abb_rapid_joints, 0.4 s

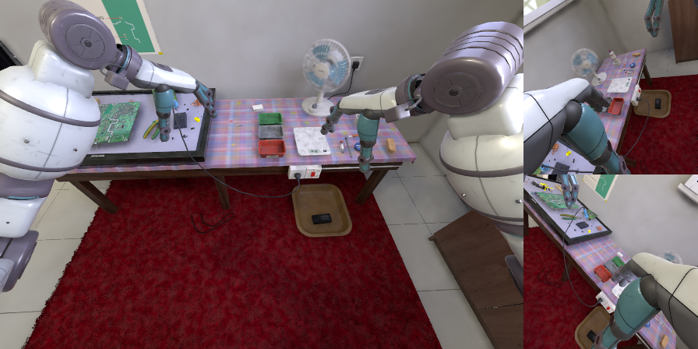R joints 64 45 -17 135 55 -100 27, 593 -201 974, -1 0 -100, 92 40 -1, 119, tips 21 -14 152, 30 130 154, 6 130 154. L joints 72 41 -20 119 67 -94 1, 673 190 981, 1 -1 -100, -70 72 -1, 119, tips 22 14 152, 30 -130 154, 6 -130 154. Torso joints 380. Base. Head 0 52. Camera 228 0 1323, 62 0 -78, 0 -100 0
T_ROB_R: MoveAbsJ [64.2,44.6,-17.1,135.1,55.2,-100.3,27.2], vmax, fine, tool0;
T_ROB_R: g_MoveTo 119.0;
T_ROB_R: Set_thumb [21.3,-13.6,151.9];
T_ROB_R: Set_index [29.9,129.6,153.6];
T_ROB_R: Set_middle [5.8,130.3,154.5];
T_ROB_L: MoveAbsJ [71.7,40.9,-20.5,118.9,66.7,-93.5,0.6], vmax, fine, tool0;
T_ROB_L: g_MoveTo 119.0;
T_ROB_L: Set_thumb [21.5,13.7,151.9];
T_ROB_L: Set_index [29.9,-129.7,153.6];
T_ROB_L: Set_middle [5.8,-130.2,154.5];
Set_torso [379.9];
Set_base [0.0,0.0,0.0];
Set_head [-0.1,51.7];

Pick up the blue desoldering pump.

T_ROB_R: MoveAbsJ [64.3,44.5,-17.2,135.2,55.2,-100.4,27.3], vmax, fine, tool0;
T_ROB_R: Set_thumb [21.2,-13.5,151.9];
T_ROB_R: Set_index [30.0,129.5,153.6];
T_ROB_R: Set_middle [5.7,130.2,154.5];
T_ROB_L: MoveAbsJ [71.6,41.0,-20.4,118.9,66.7,-93.5,0.5], vmax, fine, tool0;
Set_base [62.9,67.0,1.8];
